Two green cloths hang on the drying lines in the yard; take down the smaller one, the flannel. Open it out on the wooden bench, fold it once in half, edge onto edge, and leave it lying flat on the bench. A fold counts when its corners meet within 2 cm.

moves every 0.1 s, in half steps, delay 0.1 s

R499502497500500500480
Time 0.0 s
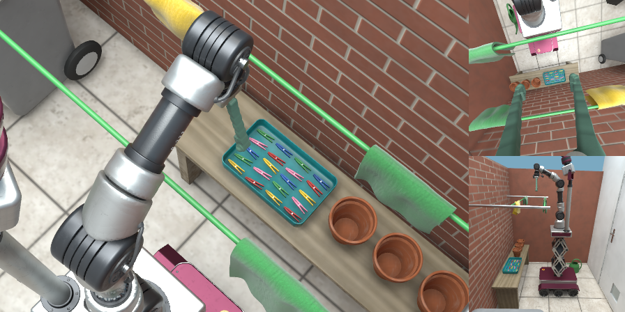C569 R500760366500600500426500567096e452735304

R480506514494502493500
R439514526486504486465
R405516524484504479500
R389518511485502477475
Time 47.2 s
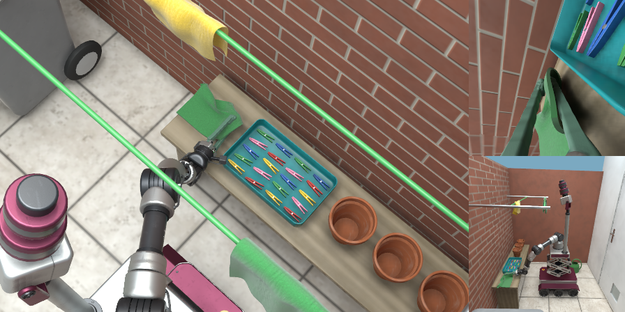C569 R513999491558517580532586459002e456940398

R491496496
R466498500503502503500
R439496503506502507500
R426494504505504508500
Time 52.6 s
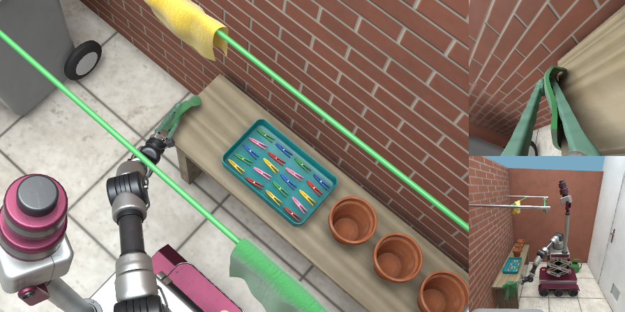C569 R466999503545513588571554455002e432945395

hold
hold
hold
hold
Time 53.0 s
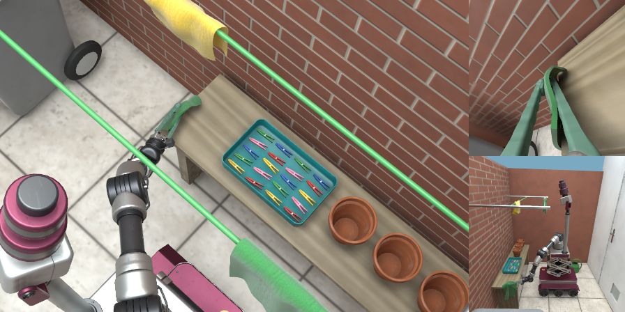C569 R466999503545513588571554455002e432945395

hold
hold
hold
hold
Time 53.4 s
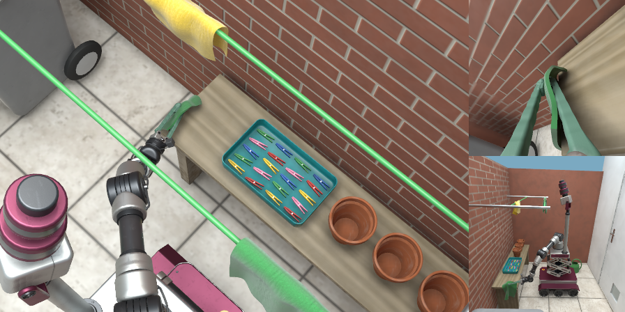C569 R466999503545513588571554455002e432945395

hold
hold
hold
hold
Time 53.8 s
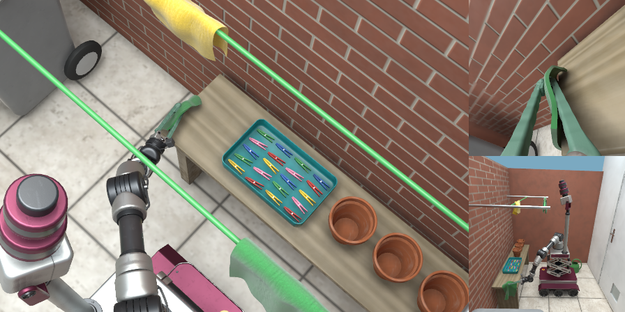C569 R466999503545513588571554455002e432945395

hold
hold
hold
hold
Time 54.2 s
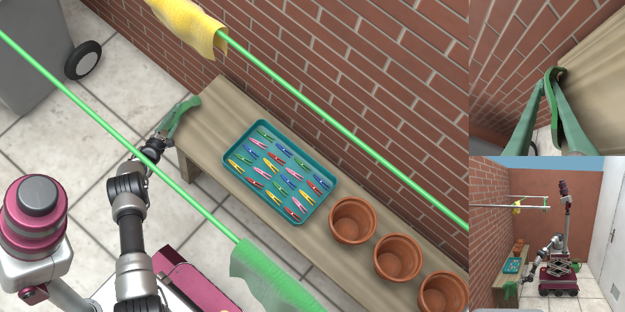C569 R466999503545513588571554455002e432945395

hold
hold
hold
hold
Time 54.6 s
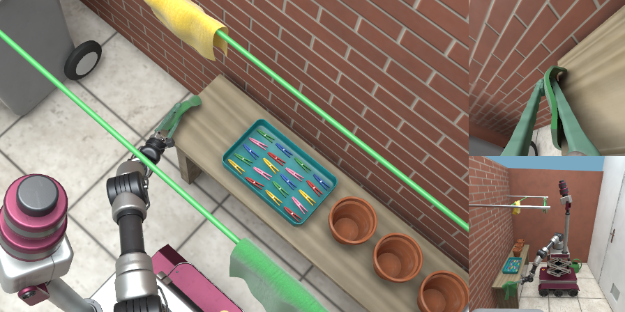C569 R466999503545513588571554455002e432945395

hold
R514498486504502506500
R527500474508506512500
R535500470510508514500
R533500470508508512500
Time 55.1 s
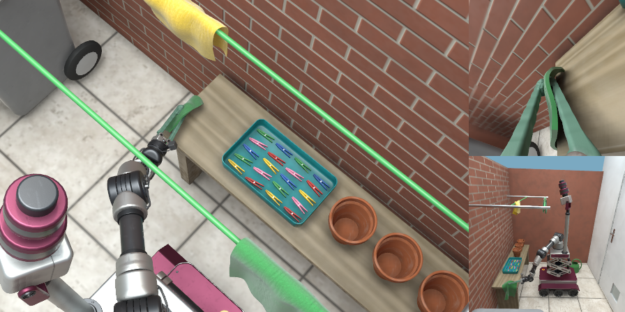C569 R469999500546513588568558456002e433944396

R533502470510508512500
R530502471510510512500
R520500482505506508500
hold
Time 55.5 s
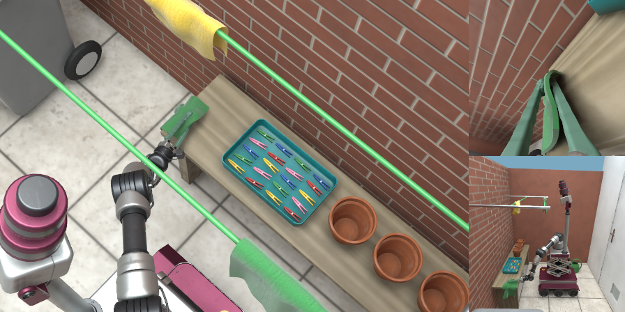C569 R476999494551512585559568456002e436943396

R499498497
hold
hold
hold
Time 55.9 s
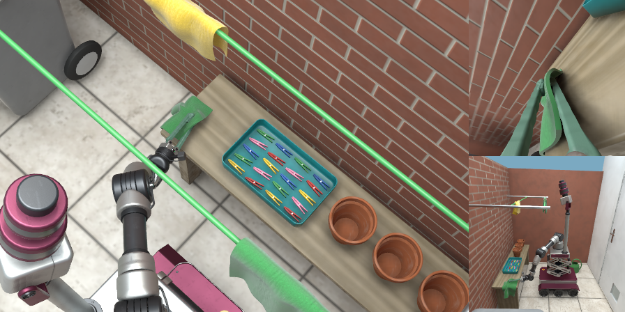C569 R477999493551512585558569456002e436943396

hold
hold
hold
hold
